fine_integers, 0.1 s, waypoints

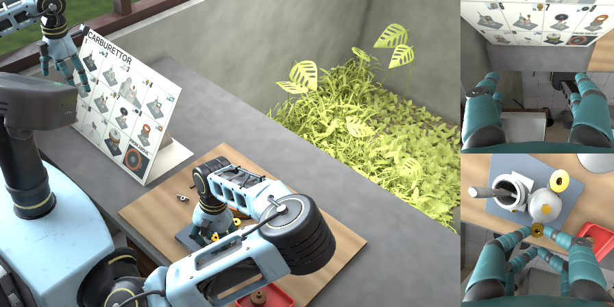R 365 -113 102, 1 -1 -100, 37 -93 1, 16, tips 19 -16 130, 19 16 131, -19 6 127, -19 -6 127. L 371 432 274, 0 0 -100, 0 -100 0, 112, tips 19 66 131, 19 -66 131, -19 -66 131, -19 66 131. Base. Camera -143 -593 1054, 55 48 -69, 69 -73 4
36497,-11331,10234,30784,5947,76,1570,1865,-1582,13004,1857,1607,13070,-1857,626,12719,-1857,-559,12714,37091,43219,27416,31403,1,-43,11170,1858,6608,13105,1857,-6613,13102,-1857,-6612,13102,-1857,6611,13103,0,0,0

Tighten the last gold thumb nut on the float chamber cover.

36360,-10534,10300,31391,-1132,-18,183,1865,-1282,12904,1857,1107,12870,-1857,426,12619,-1857,-359,12614,37072,43252,27419,31407,1,-19,11170,1858,6609,13105,1857,-6613,13102,-1857,-6612,13102,-1857,6611,13103,19,-26,-1
